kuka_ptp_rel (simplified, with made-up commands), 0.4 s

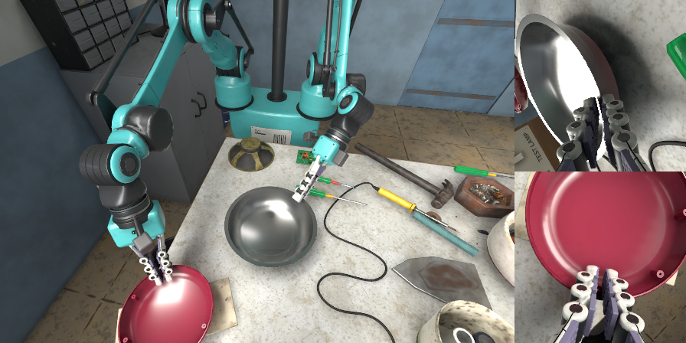R joints -2 53 108 11 73 146, 797 -102 70, 28 19 -94, 56 -83 0, 6. L joints 13 16 152 36 61 34, 527 158 70, 58 -39 -71, -59 40 -70, 5. Torso joints 35. Camera 943 145 579, -67 -17 -72, -22 97 -2

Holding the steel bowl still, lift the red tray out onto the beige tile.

R: PTP_REL {A1 -0.06, A2 0.78, A3 1.72, A4 -0.02, A5 -0.01, A6 0.07}
R: GRIP(0.0)
L: GRIP(0.0)
